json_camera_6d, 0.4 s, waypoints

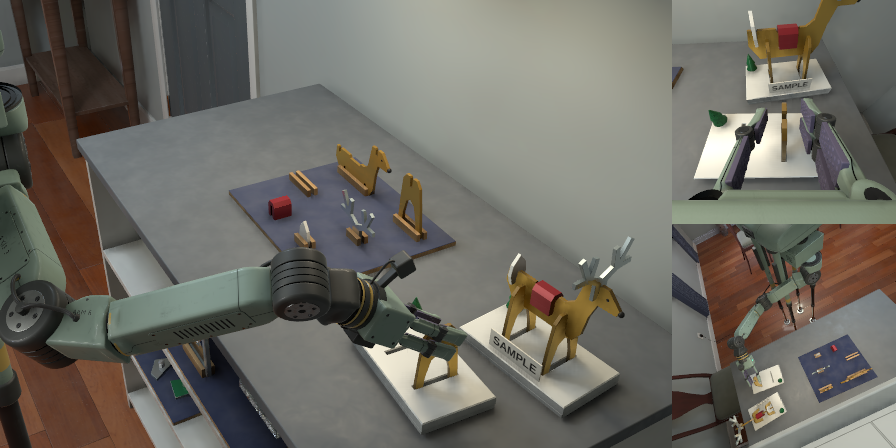R 139 146 1139, 74 30 60, 42 49 -76, 42. Base. Camera 1677, 1 -84 -55
{"arm": {"position": [0.139, 0.146, 1.139], "rotation": [0.529, -0.815, -0.237, 0.420, 0.494, -0.761], "gripper": 0.042}, "base": [0.000, 0.000, 0.000]}

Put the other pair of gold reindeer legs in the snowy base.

{"arm": {"position": [0.122, 0.114, 1.112], "rotation": [0.535, -0.809, -0.245, 0.403, 0.499, -0.767], "gripper": 0.042}, "base": [0.000, 0.000, 0.000]}
